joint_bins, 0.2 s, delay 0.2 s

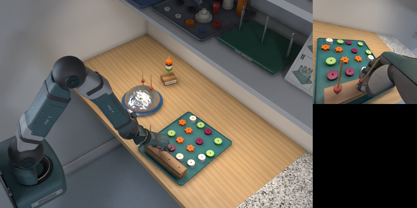R joints 14 28 131 -19 31, 545 -85 81, 19 27 -94, 79 -61 -2, 9, tips 16 34 124, 21 58 125, 4 58 125. Torso joints 676. Camera -37 -920 1316, 40 59 -70, 82 -57 -1

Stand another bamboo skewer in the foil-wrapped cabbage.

128 111 128 145 128 0 128 128 128 128 128 128 128 128 128 128
